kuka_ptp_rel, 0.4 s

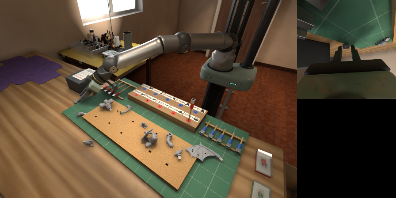R joints 24 75 -22 31 11 30 15, 797 -471 32, 53 -50 -69, 69 73 0, 28. Torso joints 449. Base. Camera 1122 138 491, -66 -44 -61, -56 83 0

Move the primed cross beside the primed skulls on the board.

PTP_REL {A1 -0.19, A2 -0.41, A3 0.02, A4 0.91, A5 -0.01, A6 -0.48, A7 -0.06}
GRIP(22.4)
